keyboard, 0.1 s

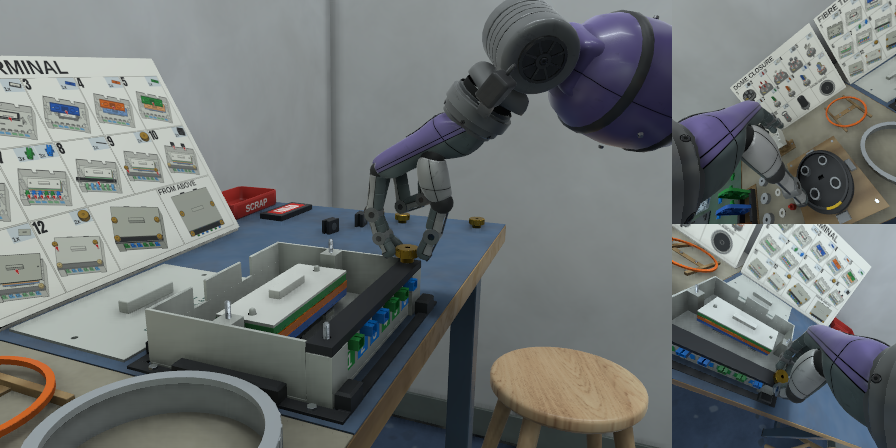R 72 174 580, 0 100 0, -85 0 52, 19, tips 14 29 124, 24 63 125, 6 63 125, -10 41 57. L -212 -10 151, 0 100 0, 91 0 -42, 96, tips 15 12 123, 21 -106 124, 4 -106 125, -13 -107 122. Base. Camera 245, 0 25 97, 100 1 0

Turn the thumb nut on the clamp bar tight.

R> d1 s1 q12 z5 thumb 0 -2 0
